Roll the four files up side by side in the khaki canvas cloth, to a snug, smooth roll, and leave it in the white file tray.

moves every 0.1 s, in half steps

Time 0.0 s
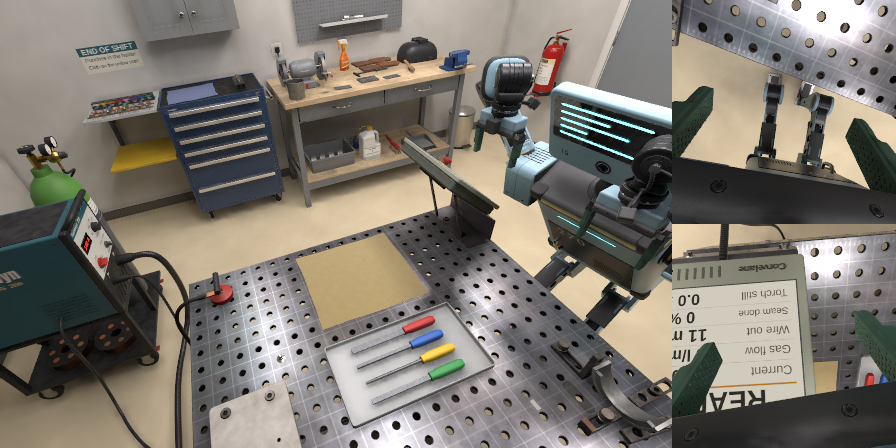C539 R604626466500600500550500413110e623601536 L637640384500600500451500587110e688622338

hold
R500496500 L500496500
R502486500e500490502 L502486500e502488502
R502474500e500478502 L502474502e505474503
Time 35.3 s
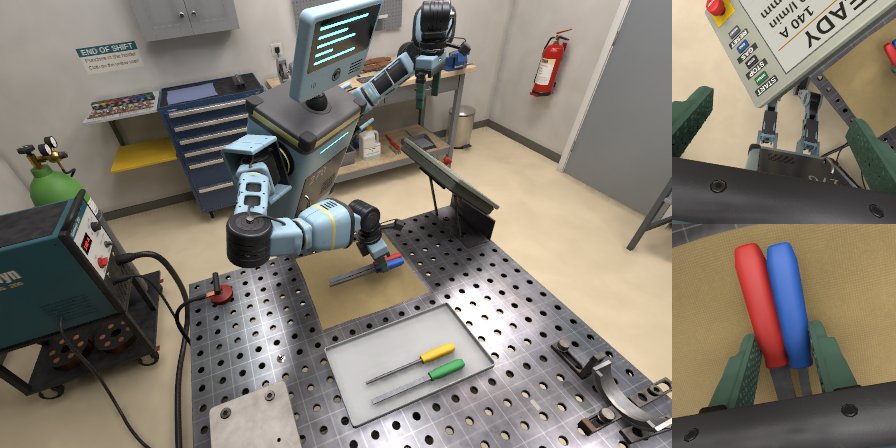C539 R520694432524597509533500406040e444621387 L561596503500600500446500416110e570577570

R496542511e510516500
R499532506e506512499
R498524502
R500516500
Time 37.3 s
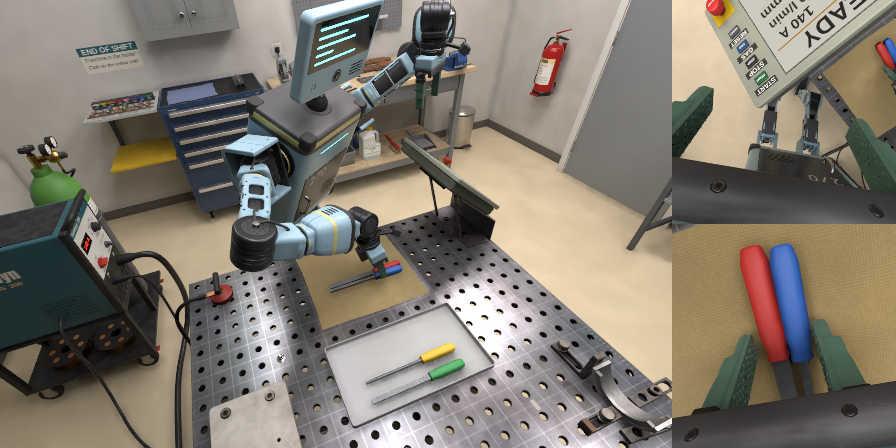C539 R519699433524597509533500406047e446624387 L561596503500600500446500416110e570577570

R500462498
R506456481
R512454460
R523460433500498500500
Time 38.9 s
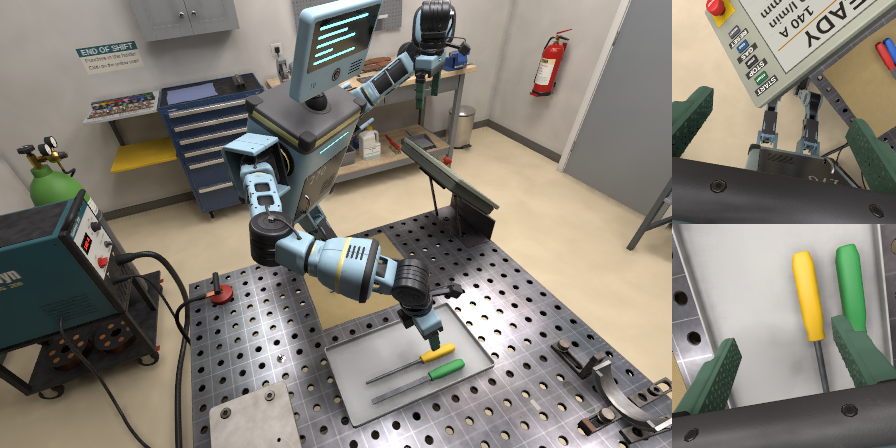C539 R541686364525596509534500406076e456623389 L561596503500600500446500416110e570577570

R523516433498500502500
R518520453
R510520469
R505512485500500500500
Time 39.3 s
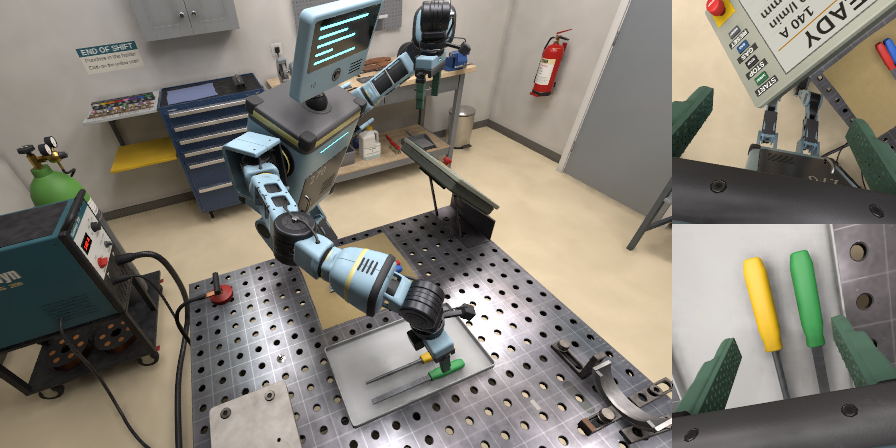C539 R544690355524597509535500406076e467627393 L561596503500600500446500416110e570577570

R501504496
hold
hold
R500516498498498500500
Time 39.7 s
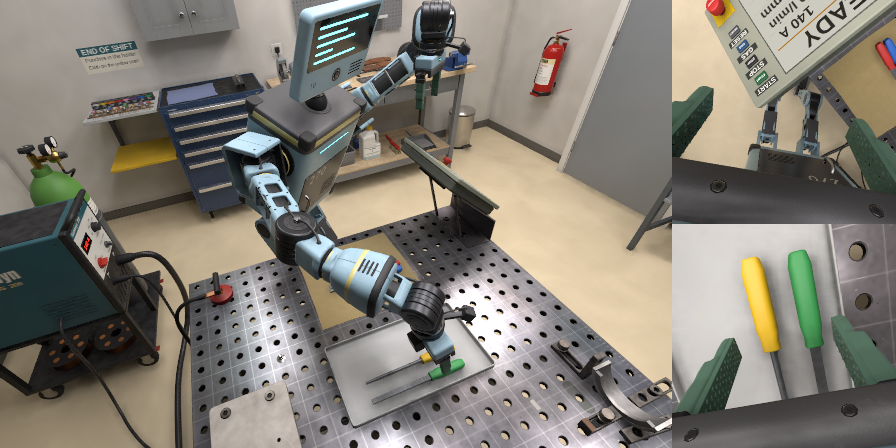C539 R544690355524597509535500406076e468628393 L561596503500600500446500416110e570577570

R501532496
R500540498
R502536500
R502528500
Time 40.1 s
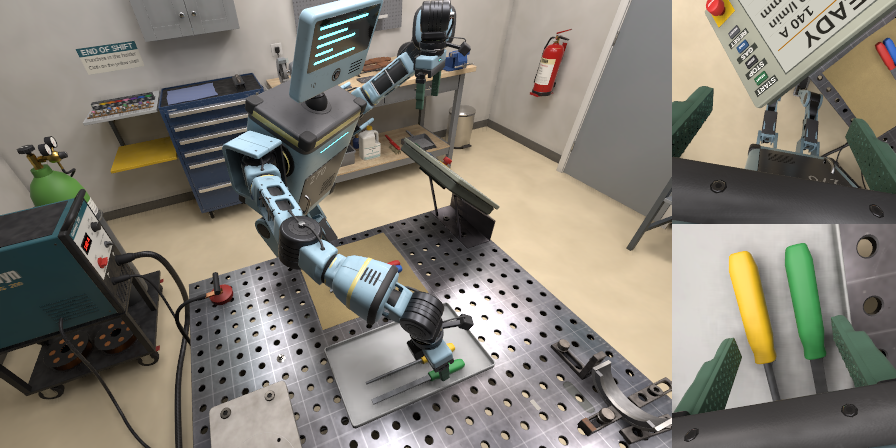C539 R544697354524597509536500407076e470632394 L561596503500600500446500416110e570577570

R500518500
R500512500
R500510500500500500487
R500508500
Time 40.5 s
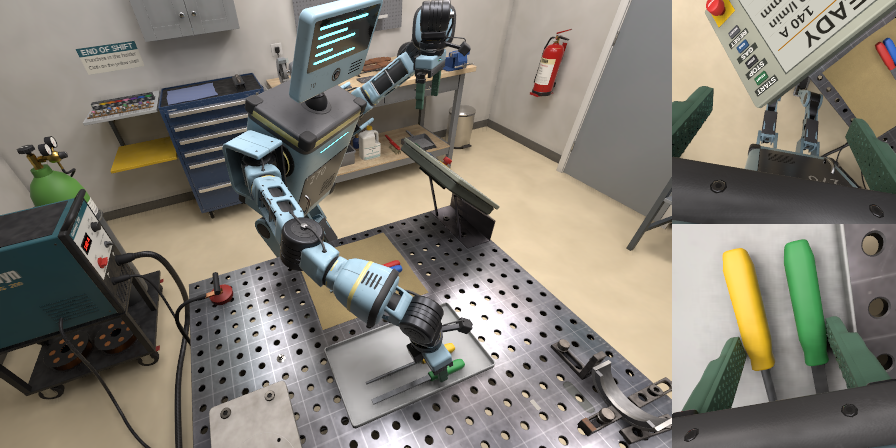C539 R544701354524597509536500407063e470633395 L561596503500600500446500416110e570577570

R500504500500500500482
hold
R500500500500500500489
hold
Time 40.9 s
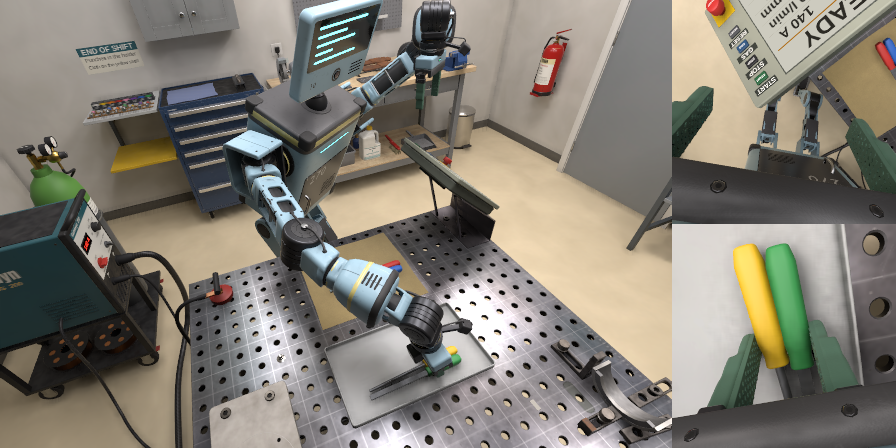C539 R544701354524597509536500407041e470634395 L561596503500600500446500416110e570577570

R500500500500500500491
hold
hold
hold
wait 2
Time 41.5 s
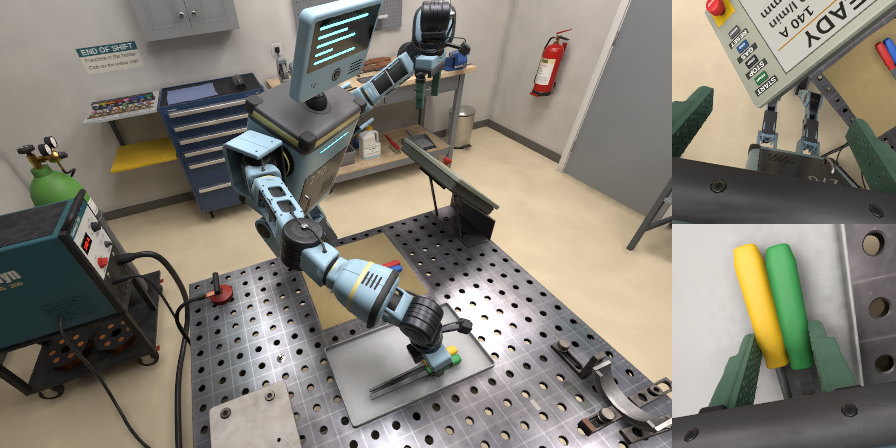C539 R544701354524597509536500407040e470634395 L561596503500600500446500416110e570577570

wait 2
R500502500
R500498500
R498486502
R495470507500498500500
R484454519500492500500
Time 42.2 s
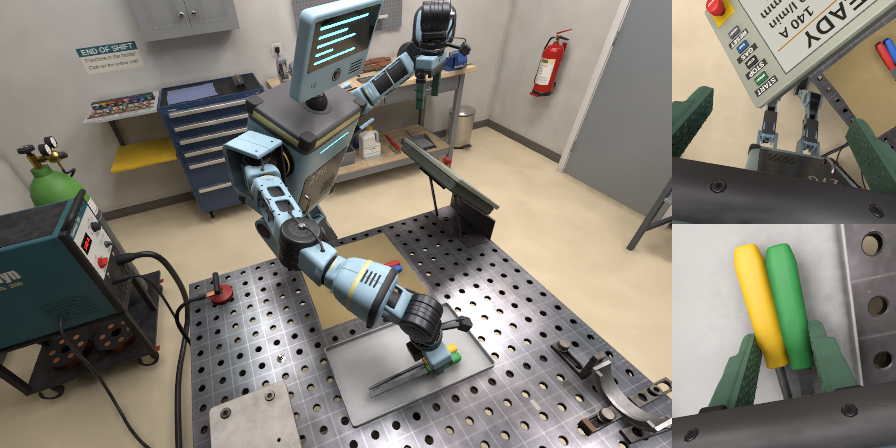C539 R544698355524597509536500407040e468632394 L561596502500600500446500416110e570577570

R473448533500480500500
R457448553500458500500e434460473
R446454569500438500500
R437466579502426502500
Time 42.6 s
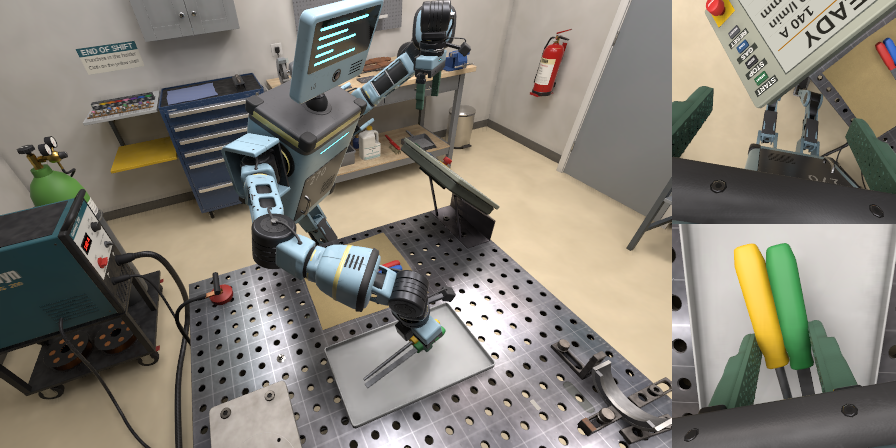C539 R535688366521597514561499421040e455624389 L561596503500600500446500416110e570577570

R435472583502416502500
R433482582502406502500
R431486582500398502500
R431490582500394502500e470490496
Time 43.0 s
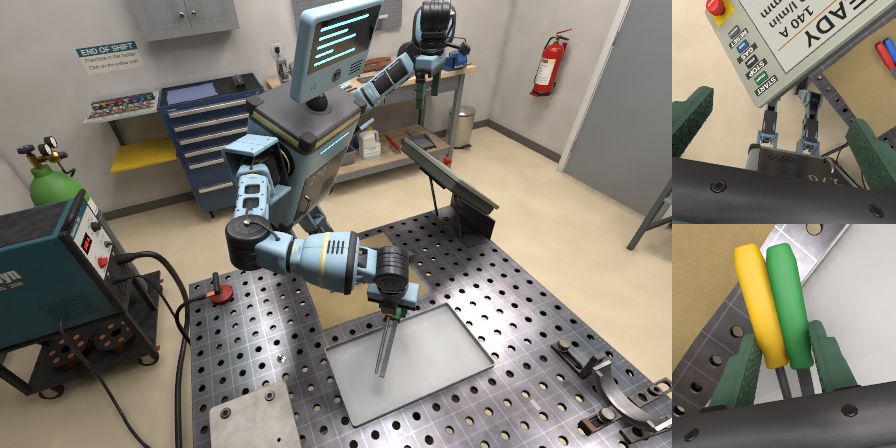C539 R523684382509597522594499467040e443623387 L561596503500600500446500416110e570577570

R431494580500392502500
R431498580500390502500
R431504580500388502500
R432506576500390502500
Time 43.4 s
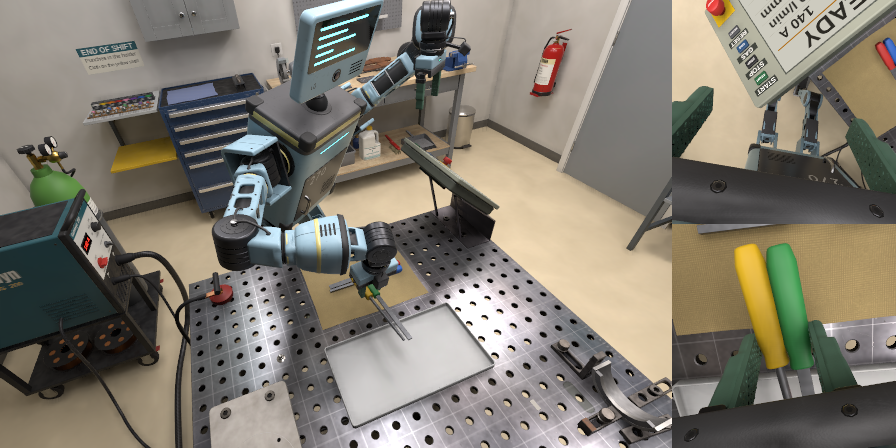C539 R507684401489598519585499553040e437622386 L561596503500600500446500416110e570577570

R434510575500392502500e488498500
R439514571500398502500e494496501
R444516564502404502500e494502499
R453520554502410500500e498506500
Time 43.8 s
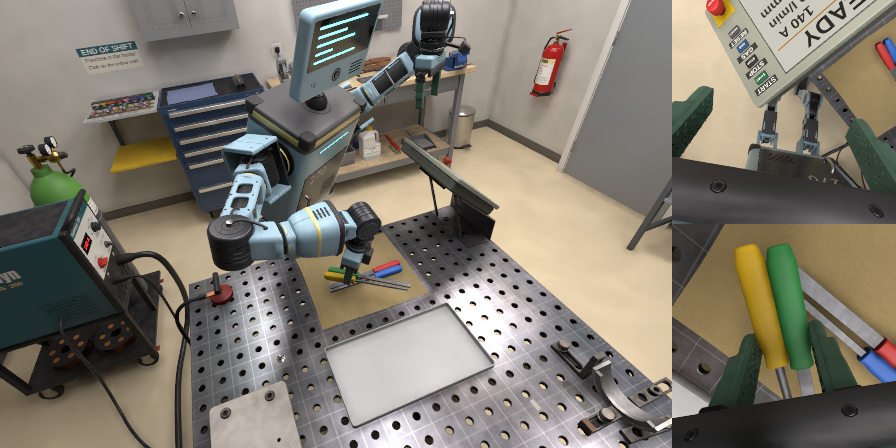C539 R494686416479598505524500597040e435622386 L561596503500600500446500416110e570577570

R466522540500420500500e502508498
R481518523500432500500e506502499
R489518512500448500500e510506502
R497510505500472500500
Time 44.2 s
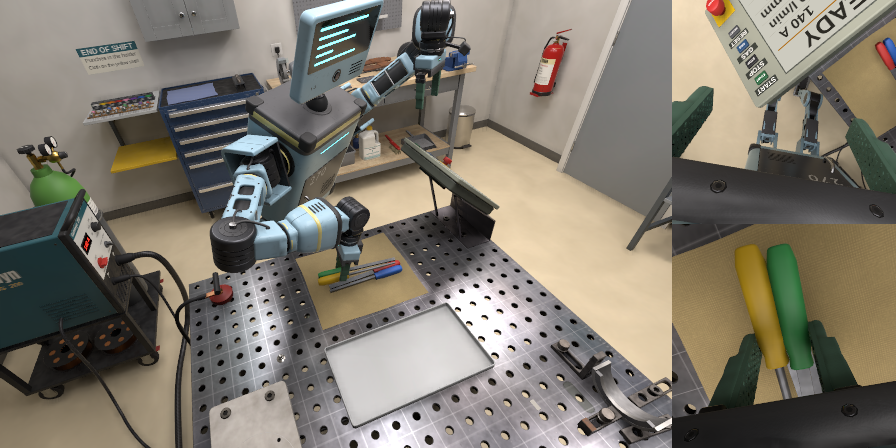C539 R489691422480598494473500596040e436623386 L561596503500600500446500416110e570577570

hold
R500500500
hold
R500500500500500500500
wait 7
